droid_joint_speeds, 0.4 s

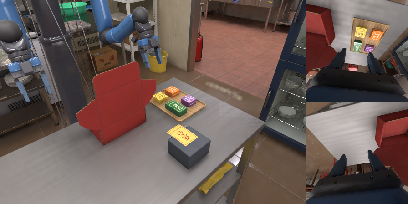R joints 8 -3 133 3 -107 -6, 453 -256 248, 41 0 -91, 0 100 0, 65. L joints 7 0 123 3 -102 -6, 486 258 216, 38 0 -92, 0 100 0, 65. Torso joints 774. Base. Camera 1197 -325 635, -64 51 -58, 64 77 -3

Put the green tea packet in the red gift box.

[0.00, -0.01, 0.01, 0.00, 0.00, 0.00, 0.31, -0.03, 0.34, -0.91, -0.04, 0.43, 0.00, 0.31, 0.000, 0.000, 0.001, 0.001]
